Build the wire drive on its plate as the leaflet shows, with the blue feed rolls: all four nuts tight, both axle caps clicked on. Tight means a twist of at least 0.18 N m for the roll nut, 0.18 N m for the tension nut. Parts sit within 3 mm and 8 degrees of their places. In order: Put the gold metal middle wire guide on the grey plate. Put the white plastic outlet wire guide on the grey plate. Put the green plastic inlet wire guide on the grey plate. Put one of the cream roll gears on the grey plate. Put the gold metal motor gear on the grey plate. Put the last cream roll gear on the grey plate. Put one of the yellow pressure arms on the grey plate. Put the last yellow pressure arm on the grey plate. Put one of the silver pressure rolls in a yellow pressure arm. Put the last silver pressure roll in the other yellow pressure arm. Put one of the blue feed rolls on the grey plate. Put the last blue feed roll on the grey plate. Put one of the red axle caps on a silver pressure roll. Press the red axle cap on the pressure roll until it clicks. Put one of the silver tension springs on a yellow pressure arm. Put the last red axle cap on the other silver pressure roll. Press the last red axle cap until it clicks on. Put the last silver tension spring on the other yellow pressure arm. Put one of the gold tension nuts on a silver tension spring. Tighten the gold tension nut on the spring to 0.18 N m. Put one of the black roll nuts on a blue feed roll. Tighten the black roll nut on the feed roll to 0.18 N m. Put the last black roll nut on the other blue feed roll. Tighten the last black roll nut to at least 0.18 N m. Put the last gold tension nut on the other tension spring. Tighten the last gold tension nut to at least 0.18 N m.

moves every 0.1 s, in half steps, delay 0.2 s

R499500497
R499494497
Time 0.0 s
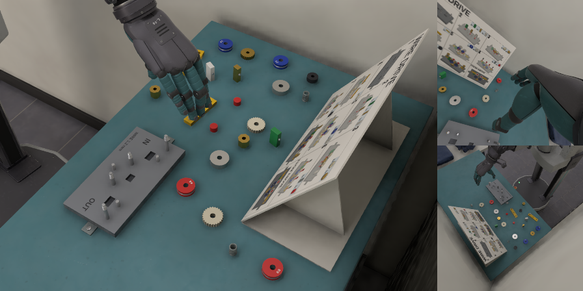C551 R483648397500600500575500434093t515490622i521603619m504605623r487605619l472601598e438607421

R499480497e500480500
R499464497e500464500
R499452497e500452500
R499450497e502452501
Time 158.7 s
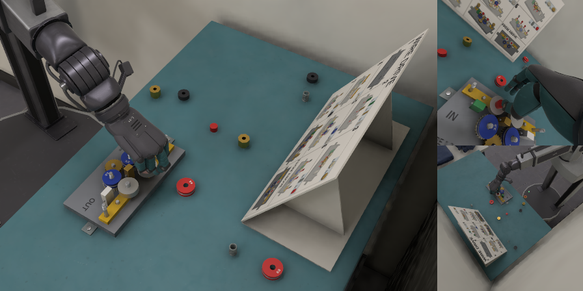C551 R467706404500600501585500447019t515531621i524565623m506565623r492531578l482532570e425653433

R535474524499508497500t500496501
R557482541501514498500t499501500
R586494560500520500500t499503499
R606500573500524500500
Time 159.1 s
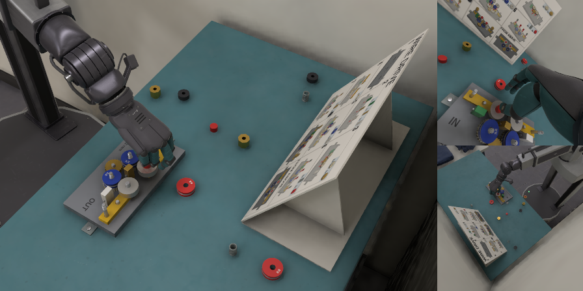C551 R474702409501600501582500442029t515524623i524568623m507568623r492531578l482532570e431650438

R614500580500526500500t500502499
R614500580500526500500
R614500580500528500500
R617502582501528498500
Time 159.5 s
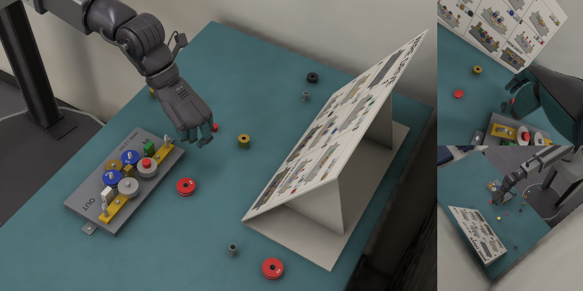C551 R494702423500600500571500430026t515527622i524568623m507568623r492531578l482532570e453650454

R619500583501528498500
R617500582500528500500
R614500580500526500500
R612500579501526498500
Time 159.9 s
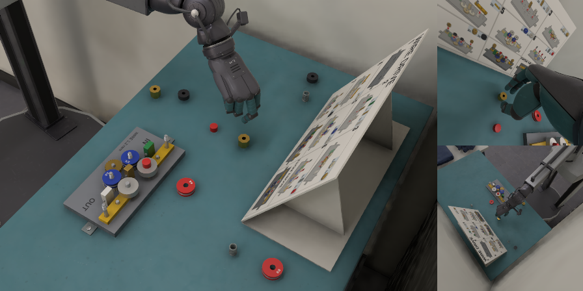C551 R521702442500600500553500415026t515527622i524568623m507568623r492531578l482532570e480650472

R603500574501524498500
R594504566500522500500
R573514550500518500500
R552526534500512500500
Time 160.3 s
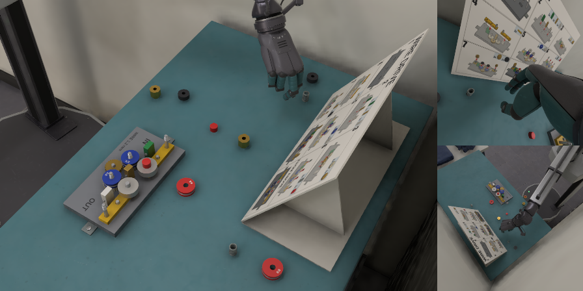C551 R541702457500600500539500408026t515527622i524568623m507568623r492531578l482532570e505651487

R529528518501506498500
R513522510501502498500
R503512502
hold
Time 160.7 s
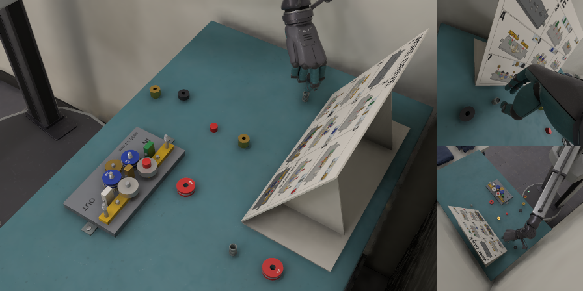C551 R551707464500600500531500405026t515527622i524568623m507568623r492531578l482532570e514655492

hold
hold
hold
hold
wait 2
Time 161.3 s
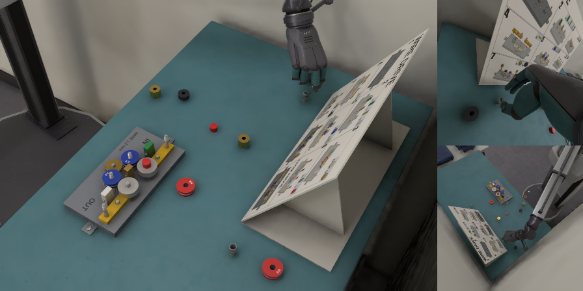C551 R552708464501600500531500405026t515527622i524568623m507568623r492531578l482532570e514656492

R497500496
hold
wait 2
R498510499
R497522498
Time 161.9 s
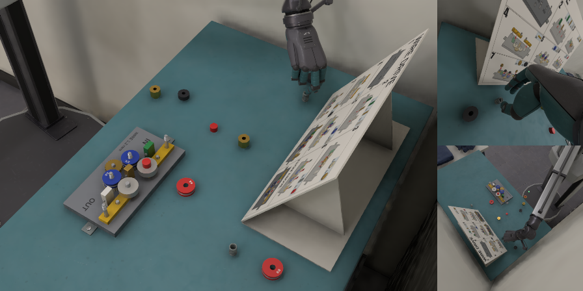C551 R551708464501600500531500405026t515527622i524568623m507568623r492531578l482532570e514656492

R497536498
R497542498t500501500i500499500m500498500
R499532497t500505500i500496500m500495500
R501518498m500495500
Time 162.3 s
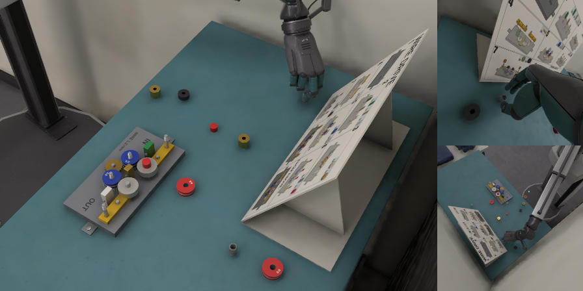C551 R551716464501600500531500405025t515527622i524567623m507567623r492531578l482532570e514662492

Ri500496500m500495500
R498502499t500504500i500496500m500495500
Rt500504500i500496500m500495500
Rt500504500i500496499m500494500
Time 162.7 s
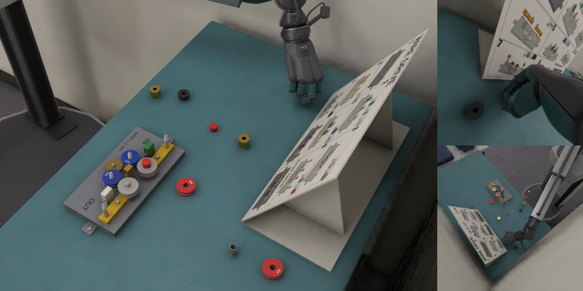C551 R551717464501600500531500405015t515532622i524563623m507562623r492531578l482532570e514664492

Rt500504500i500496499m500494500
Rt500499500i500501500m500494500
Rt500502499m499499499
Rt501507497i499500500m499499498r500500497l500500499
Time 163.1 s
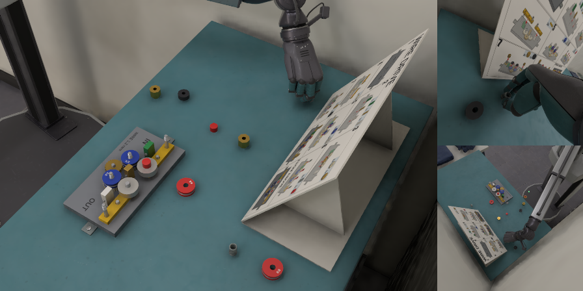C551 R551717464501600500531500405009t515534622i524561622m507554623r492531578l482532570e514664492

Rt501509497i499497499m499497498r500499496l501499496
Rt501506498m500497499r500499496
Rt500502500m500499500r500499496l501499496
Rr500499496l501500497
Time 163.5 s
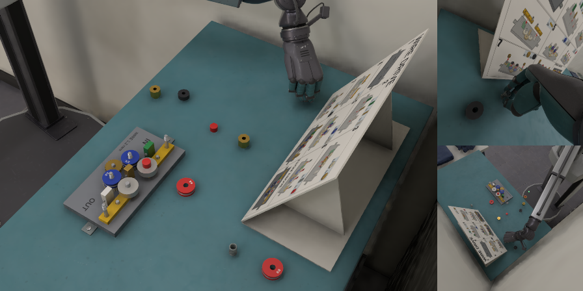C551 R551717464501600500531500405005t515538621i524562623m506553622r492530575l483531567e514664492

R499496497r500499496
R494488494t501504499i500497500r500499496
R483474490l500500499
R460442478r500500497
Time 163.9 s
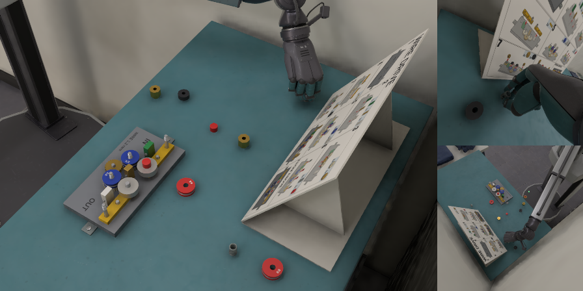C551 R550716463501600500531500405006t515537622i524562623m506553622r492529571l483531563e513663492

R434416463m500499500
R408416448t501503499
R387434439l501500501
R379462434t501504499i499496499
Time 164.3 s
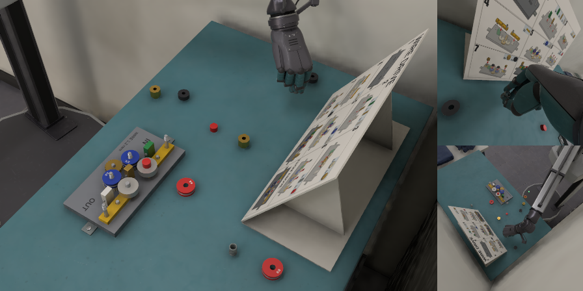C551 R538702456501600500531500405005t515537622i524562623m506553622r492529570l483531562e500651486

R373486431t501505499m500499500
R373498429t501506498r500500498l501500500
R372500430i499495499m500498499r500500497l501500499
R373500431t501507498
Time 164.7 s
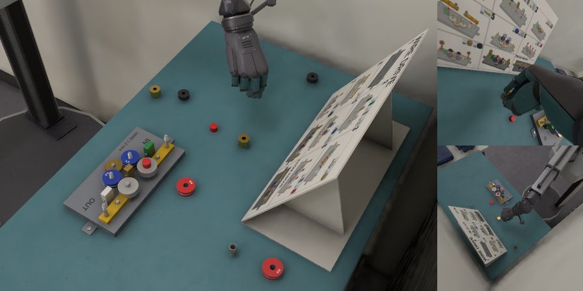C551 R508697441501600500532500405005t515537622i524562623m506552622r492529570l483531562e474646475

R375500432t501506498r500500496l500500498
R385500435i499494499
R399500443r499500497
R421502456
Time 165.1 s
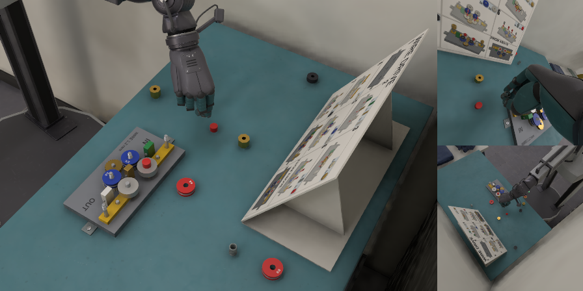C551 R485697429501600500532500405004t515537622i524561623m506551621r492529567l483531560e450646465

R441506467
R466512479
R484518488
R496514495r500500498
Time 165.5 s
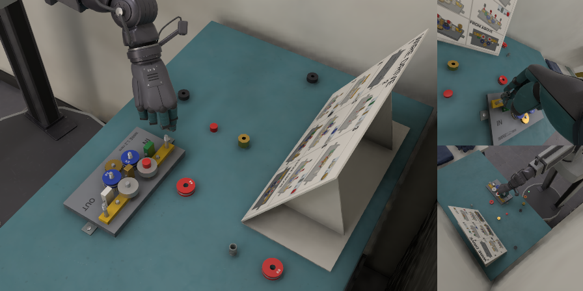C551 R472698422501600500532500405004t515537622i524561623m506551621r492529566l482531559e438647460

Rt501505498i499496499m500501500r500500499l501500502
Rr500500501
Rl501500503
Rt502505499
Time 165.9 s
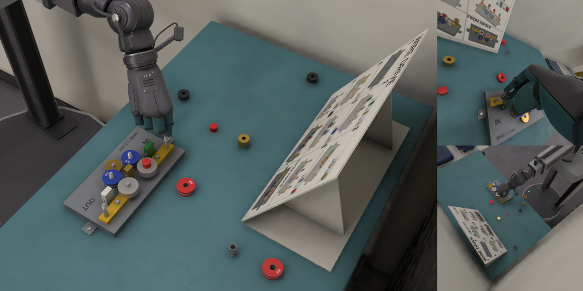C551 R471700422501600500531500405005t515537622i524561623m506552621r492529567l483530560e438648460

hold
hold
R501502498
R501504498
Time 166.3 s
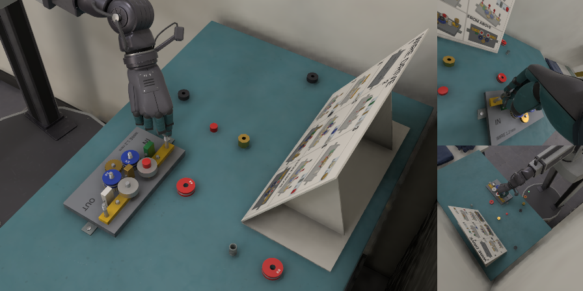C551 R471700422501600500531500405005t515537622i523561623m506552621r492529568l483530561e438648460

R501508498
R501510498
R501512498
R500512500
